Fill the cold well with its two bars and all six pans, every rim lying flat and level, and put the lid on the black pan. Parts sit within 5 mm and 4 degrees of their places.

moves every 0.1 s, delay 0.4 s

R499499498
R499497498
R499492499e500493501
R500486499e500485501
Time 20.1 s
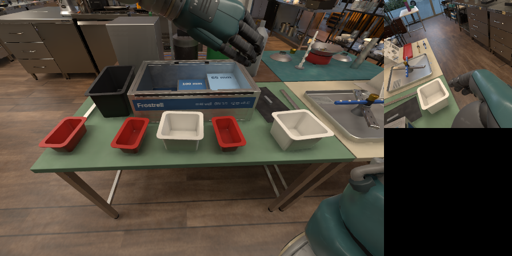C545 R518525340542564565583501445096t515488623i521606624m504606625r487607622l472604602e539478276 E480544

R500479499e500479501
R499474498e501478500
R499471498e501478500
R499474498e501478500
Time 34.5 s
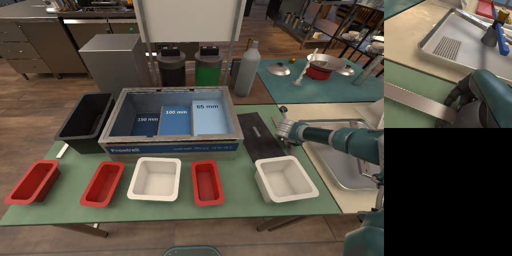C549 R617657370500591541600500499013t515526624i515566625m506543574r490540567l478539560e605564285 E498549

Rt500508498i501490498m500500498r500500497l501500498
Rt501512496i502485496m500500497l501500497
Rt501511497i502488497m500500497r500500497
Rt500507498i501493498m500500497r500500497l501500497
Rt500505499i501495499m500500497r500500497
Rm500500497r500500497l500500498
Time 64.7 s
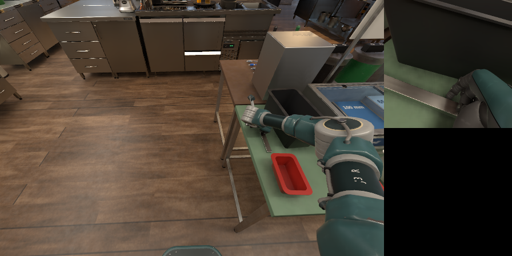C549 R587657389501591541600500498033t516514624i515581626m506543574r490540566l478539560e585573301 E498549

Rt500504500
Rt500504500i500501500
Rt500504500
Rt499504500
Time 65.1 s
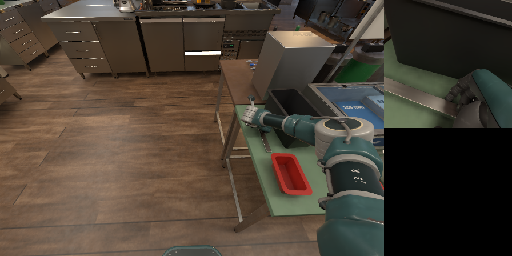C549 R587657389501591541600500498027t516518624i515576626m506543574r490540566l478539560e585573301 E498549

Rt499504500
Rt500504500
Rt500504500
Rt500504500
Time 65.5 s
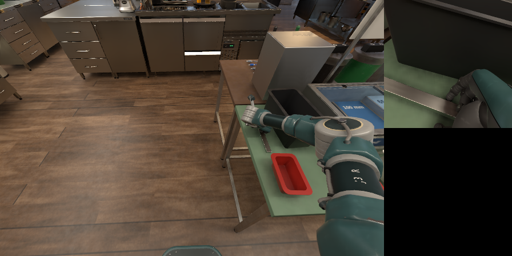C549 R587657389501591541600500498023t516523624i515579625m506543574r490540566l478539560e585573301 E498549

Rt500504500
Rt500504500
Rt500503500
Rt500503500
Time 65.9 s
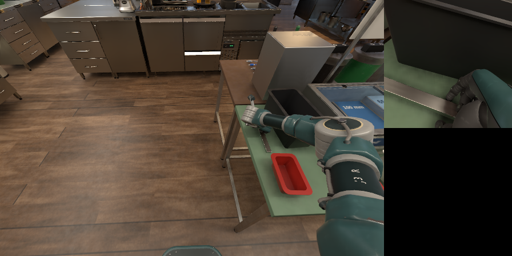C549 R587657389501591541600500498019t515527624i515579625m506543574r490540566l478539560e585573301 E498549

Rt500503500
Rt500503500
Rt500503500
Rt500503500
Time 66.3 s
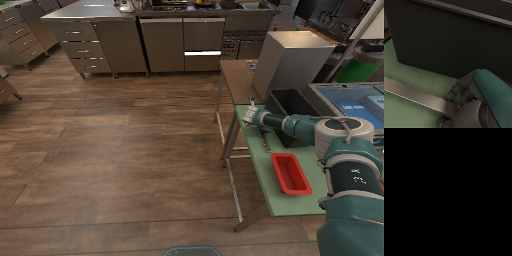C549 R587657389501591541600500498014t515532624i515579625m506543574r490540566l478539560e585573301 E498549

Rt500504500
hold
Rt500504500
Rt500504500
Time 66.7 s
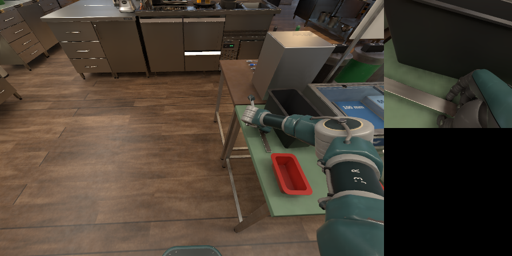C549 R587657389501591541600500498011t515535624i515579625m506543574r490540566l478539560e585573301 E498549

Rt500500499i500499500
Rt500503498i500495500m500500499r500500499l501500499
Rt501507496i501490499m500500497r500500497l501501497
Rt501513495i501486498
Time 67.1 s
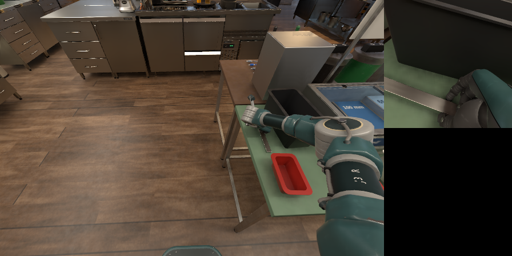C549 R587657389501591541600500498007t516539625i515579625m506543574r490540566l478539560e585573301 E498549

Rm500500497r500500497l501500497
Rm500500497r500500497l501500498
Rm500500497l500500498
Rt501511496m500500497r500500497l500500498
